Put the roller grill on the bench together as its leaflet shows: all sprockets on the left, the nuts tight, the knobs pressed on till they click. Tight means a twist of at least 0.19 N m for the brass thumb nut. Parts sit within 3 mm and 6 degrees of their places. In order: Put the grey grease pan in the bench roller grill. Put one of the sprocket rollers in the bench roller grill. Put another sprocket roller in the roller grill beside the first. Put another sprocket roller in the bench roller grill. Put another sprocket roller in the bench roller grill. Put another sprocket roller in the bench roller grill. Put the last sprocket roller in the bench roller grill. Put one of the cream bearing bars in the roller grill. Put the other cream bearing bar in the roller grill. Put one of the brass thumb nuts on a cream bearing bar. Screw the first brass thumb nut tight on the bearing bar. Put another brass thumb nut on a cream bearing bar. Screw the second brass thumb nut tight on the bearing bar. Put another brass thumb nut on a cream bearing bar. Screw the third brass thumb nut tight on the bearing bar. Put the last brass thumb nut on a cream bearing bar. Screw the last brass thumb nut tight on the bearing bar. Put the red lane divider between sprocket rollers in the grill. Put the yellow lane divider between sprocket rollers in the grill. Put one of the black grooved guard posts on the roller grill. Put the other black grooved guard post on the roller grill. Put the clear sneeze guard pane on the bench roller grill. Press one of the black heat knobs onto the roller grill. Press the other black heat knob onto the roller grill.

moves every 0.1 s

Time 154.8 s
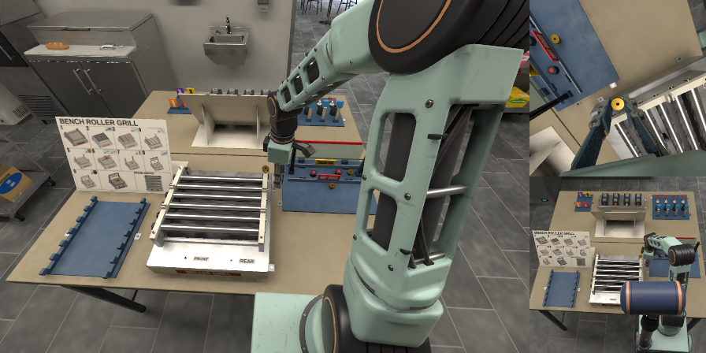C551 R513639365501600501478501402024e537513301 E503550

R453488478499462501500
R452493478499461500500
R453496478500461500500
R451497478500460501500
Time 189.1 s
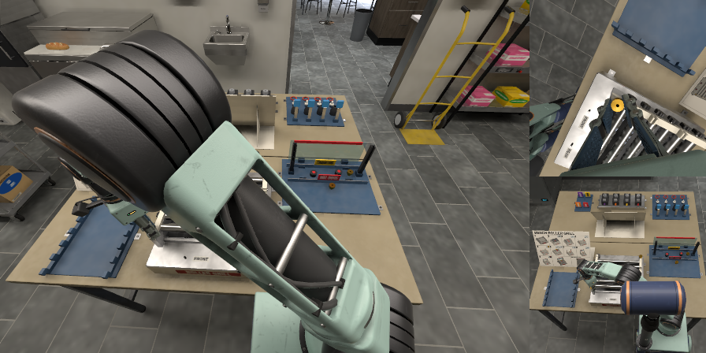C551 R420644324500600500435500576022e481525283 E503550

hold
hold
hold
R500500501
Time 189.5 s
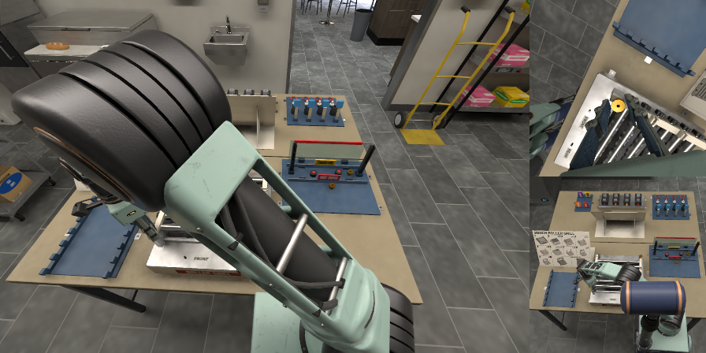C551 R420644324500600500435500576034e481525283 E503550

hold
R500491500
R500476500
R507463503501499500500
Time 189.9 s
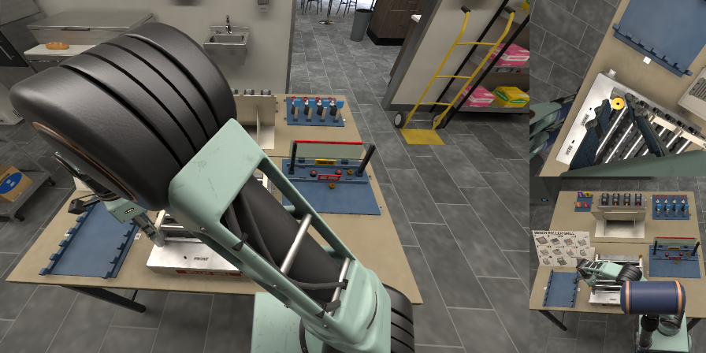C551 R420639324499600500435499576034e483524282 E503550

R519459509501497500500
R535470516500495500500
R549489522499493500500
R557505525499491499500
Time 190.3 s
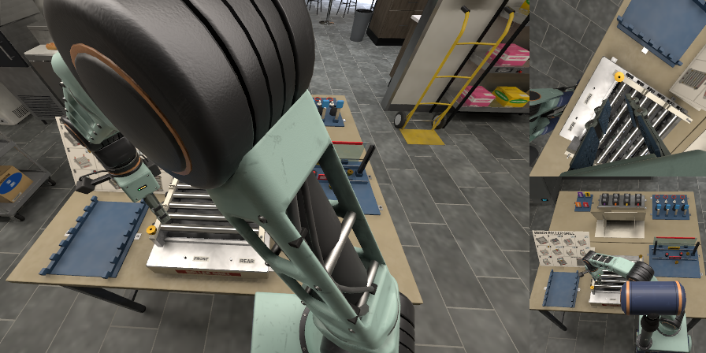C551 R434627330499600501430498571034e495515281 E503550

R559509525500491499500
R560509526500491499500
R560508526500491499500
R558508526500491499500
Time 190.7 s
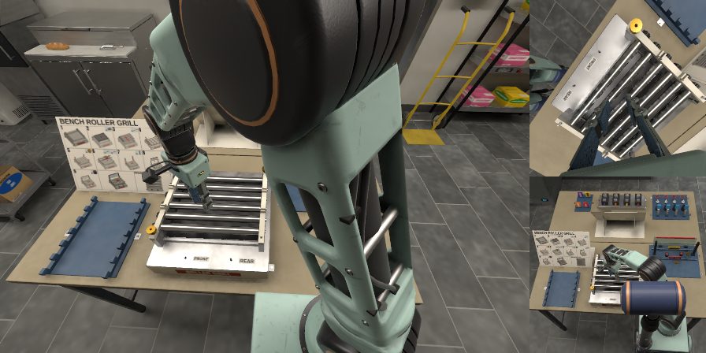C551 R460631341499600500420499561034e506511284 E503550

R557508525500491499500
R558508525500491499500
R559508526500491500500
R558508526500492500500
